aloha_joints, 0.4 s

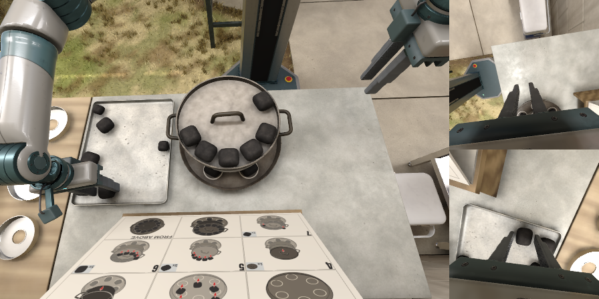R joints 87 49 -99 50 96 -80 -8, 715 -565 833, 0 0 -100, 16 -99 0, 55. L joints 97 32 -80 113 -80 100 -8, 527 114 1026, 0 0 -100, 100 -1 0, 27. Torso joints 657. Camera 824 -205 1426, -34 -2 -94, 2 100 -3
[1.689, 0.560, -1.401, 1.978, -1.391, 1.741, -0.137, 0.21, 1.517, 0.849, -1.729, 0.879, 1.673, -1.390, -0.133, 0.43, 0.657]

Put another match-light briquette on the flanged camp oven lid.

[1.689, 0.560, -1.401, 1.978, -1.391, 1.741, -0.137, 0.21, 1.504, 0.845, -1.725, 0.869, 1.673, -1.379, -0.139, 0.32, 0.657]
